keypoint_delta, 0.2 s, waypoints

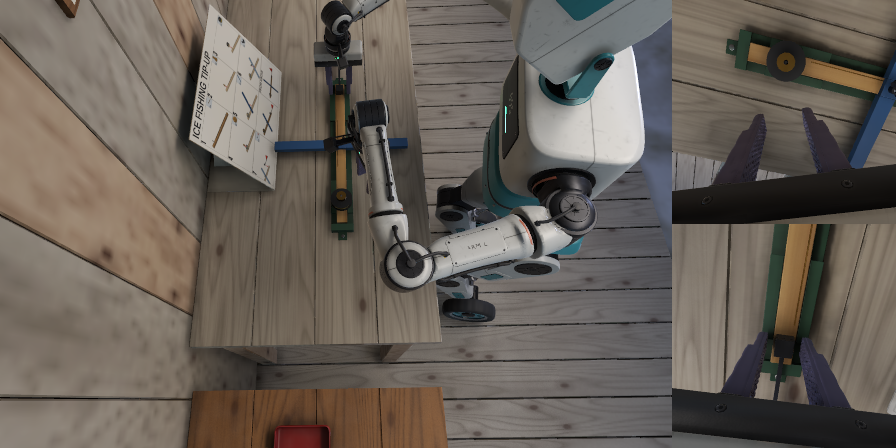R -29 1035 868, 0 100 0, -100 0 -1, 41. L 40 952 513, 0 100 0, -39 0 92, 46. Base. Camera 1074, -4 92 38, 100 4 0

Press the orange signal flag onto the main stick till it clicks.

R500494500
